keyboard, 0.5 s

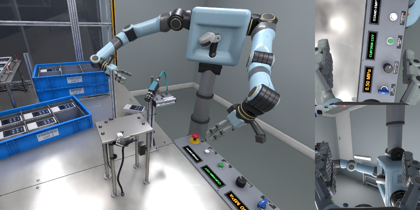R -165 404 1091, 91 37 -19, 21 0 98, 100. L 276 427 581, -24 89 40, 86 0 51, 104. Camera 1486, 2 47 88, 100 -5 0

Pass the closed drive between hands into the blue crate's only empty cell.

R> f42 L> f42
